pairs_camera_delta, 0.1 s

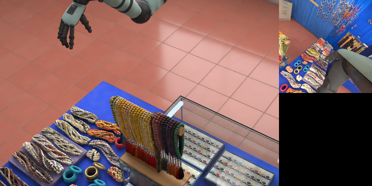R -237 -218 1598, 10 71 69, -62 59 -52, 96, tips 15 -12 123, 26 105 124, 5 106 125, -16 106 122, -40 102 103. Base. Camera 1360, -10 -71 -69

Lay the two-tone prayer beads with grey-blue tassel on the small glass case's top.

position x=+0 y=+0 z=+0 middle middle_x=+0 middle_y=-15 middle_z=+0 ring ring_x=+1 ring_y=-8 ring_z=+1 little little_x=+0 little_y=-1 little_z=+1 | base forward=+0 left=-1 turn_left=+0.0
